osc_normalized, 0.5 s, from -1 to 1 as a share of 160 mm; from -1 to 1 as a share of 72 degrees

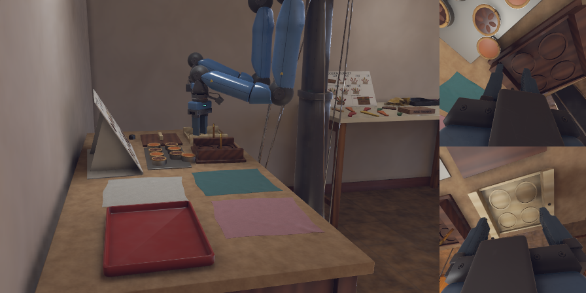R 369 -276 155, 0 0 -100, 0 -100 0, 94. L 385 87 114, 0 0 -100, -70 -71 0, 35. Base. Camera 546 1728 460, -14 -96 -24, -99 14 1

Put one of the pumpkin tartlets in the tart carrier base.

[0.000, 0.000, 0.000, 0.000, 0.000, 0.000, -1.00, 0.000, 0.000, -0.004, 0.000, 0.000, 0.000, 0.45, 0.000, 0.000, 0.000]
